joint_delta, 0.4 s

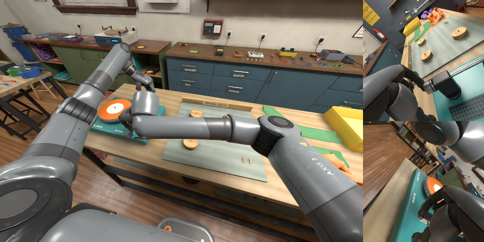R joints 80 10 -74 99 49 -59 35, 421 297 112, 16 5 -99, 27 96 10, 19, tips 17 21 123, 26 69 124, 6 44 75, -13 40 66. L joints 60 51 -25 53 97 -95 -71, 667 342 115, 2 -4 -100, -17 99 -5, 31, tips 17 -15 123, 27 -79 125, 6 -44 74, -13 -40 66. Torso joints 608. Base. Camera 132 19 514, 68 16 -72, 23 -97 0

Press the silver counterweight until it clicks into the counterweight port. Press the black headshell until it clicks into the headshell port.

R500496499499492490508503t500500500i501506501m500500500r500500499 L501499502497499498499498t500500500i500503500m500500500r500500499 B500500500
